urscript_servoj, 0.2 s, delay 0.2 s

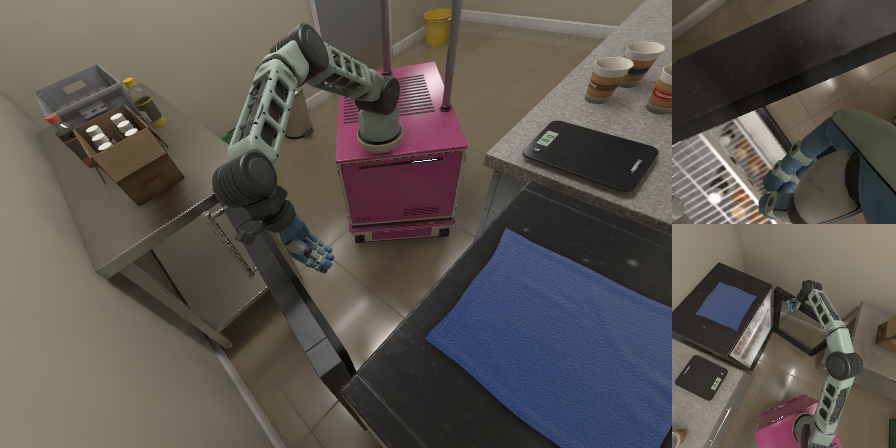R joints 34 47 35 57 0 75 112, 1050 -209 912, 43 78 -46, -29 -36 -89, 1, tips 13 31 105, 18 45 106, 4 45 106, -11 45 103, -23 50 92. Camera 1364 -89 1409, -63 -15 -76, -3 98 -17
servoj([0.5951, 0.8208, 0.6093, 0.9985, 0.0052, 1.3103, 1.9516])
rq_move(252)
set_thumb([0.013, 0.031, 0.105])
set_index([0.018, 0.045, 0.106])
set_middle([0.004, 0.045, 0.106])
set_ring([-0.011, 0.045, 0.103])
set_little([-0.023, 0.050, 0.092])

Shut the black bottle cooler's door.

servoj([0.5844, 0.8437, 0.5496, 0.8111, -0.1715, 1.5301, 1.6421])
rq_move(255)
set_thumb([0.014, 0.048, 0.100])
set_index([0.017, 0.035, 0.103])
set_middle([0.004, 0.040, 0.104])
set_ring([-0.011, 0.042, 0.102])
set_little([-0.023, 0.043, 0.092])
